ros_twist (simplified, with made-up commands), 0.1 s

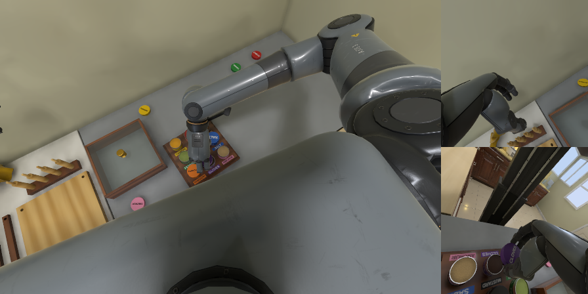R 306 -49 122, -2 2 -100, -91 42 3, 44, tips 16 15 123, 26 76 125, 6 76 125, -13 42 56. L 513 383 369, 1 -1 -100, -98 -19 -1, 53, tips 17 -12 124, 27 -81 125, 6 -81 125, -13 -41 66. Base. Head -23 69. Camera 102 -22 748, 33 -14 -93, -39 -92 0

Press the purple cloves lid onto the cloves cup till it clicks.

right_twist: {linear: {x: 0.012, y: -0.046, z: -0.044}, angular: {x: 0.00, y: 0.00, z: 0.00}}
right_gripper: {position: 0.029}
right_thumb: {thumb_x: 0.000, thumb_y: 0.000, thumb_z: 0.000}
right_index: {index_x: 0.000, index_y: 0.000, index_z: 0.000}
right_middle: {middle_x: 0.000, middle_y: 0.000, middle_z: 0.000}
right_ring: {ring_x: 0.000, ring_y: 0.000, ring_z: 0.000}
left_twist: {linear: {x: 0.000, y: 0.000, z: 0.000}, angular: {x: 0.00, y: 0.00, z: 0.00}}
left_gripper: {position: 0.053}
left_thumb: {thumb_x: 0.000, thumb_y: 0.000, thumb_z: 0.000}
left_index: {index_x: 0.000, index_y: 0.000, index_z: 0.000}
left_middle: {middle_x: 0.000, middle_y: 0.000, middle_z: 0.000}
left_ring: {ring_x: 0.000, ring_y: 0.000, ring_z: 0.000}
cmd_vel: {linear: {x: 0.000, y: 0.000}, angular: {z: 0.00}}
head: {pan: 0.00, tilt: 0.00}
